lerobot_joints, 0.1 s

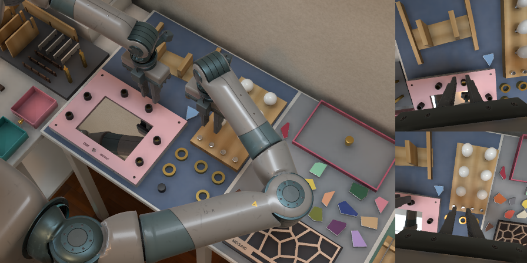R joints 83 48 -77 112 88 -99 68, 565 -249 894, 0 0 -100, -7 -100 0, 28. L joints 106 6 -116 92 106 -66 75, 581 -39 849, 0 0 -100, -7 -100 0, 28. Torso joints 621. Base. Camera -70 -609 2226, 40 25 -88, 51 -86 -2
{"right_j1.pos": 82.5, "right_j2.pos": 47.8, "right_j3.pos": -76.8, "right_j4.pos": 111.8, "right_j5.pos": 87.8, "right_j6.pos": -98.8, "right_j7.pos": 67.5, "right_grip.pos": 22, "left_j1.pos": 105.9, "left_j2.pos": 6.1, "left_j3.pos": -116.1, "left_j4.pos": 92.4, "left_j5.pos": 106.0, "left_j6.pos": -66.1, "left_j7.pos": 75.0, "left_grip.pos": 22, "t1.pos": 621.2, "forward.pos": 0.0, "left.pos": 0.0, "turn_left.pos": 0.0}

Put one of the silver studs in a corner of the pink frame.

{"right_j1.pos": 82.5, "right_j2.pos": 47.9, "right_j3.pos": -76.7, "right_j4.pos": 111.8, "right_j5.pos": 87.8, "right_j6.pos": -98.7, "right_j7.pos": 67.4, "right_grip.pos": 22, "left_j1.pos": 105.9, "left_j2.pos": 6.0, "left_j3.pos": -116.1, "left_j4.pos": 92.3, "left_j5.pos": 106.0, "left_j6.pos": -66.2, "left_j7.pos": 75.1, "left_grip.pos": 22, "t1.pos": 621.2, "forward.pos": -5.6, "left.pos": -41.5, "turn_left.pos": 0.0}
